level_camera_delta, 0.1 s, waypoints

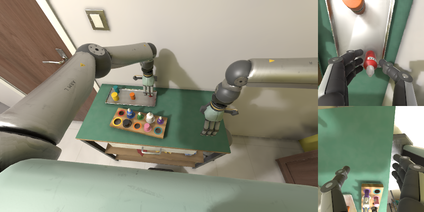R 236 549 268, 0 100 -1, -9 -1 -100, 105, tips 0 -62 145, 23 60 147, 0 60 147, -23 60 147. L -64 634 554, 1 100 0, 10 0 99, 38, tips 0 29 145, 23 -27 147, 0 -27 146, -23 -27 146. Base. Head 5 56. Camera 1490, 0 83 56, 100 0 0

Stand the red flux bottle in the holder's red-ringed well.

R499500500500500500501t500500500i500500500m500500500r500500500 L500500500500501500487t500493500i500507500m500508500r500507500 B500500500 E497499
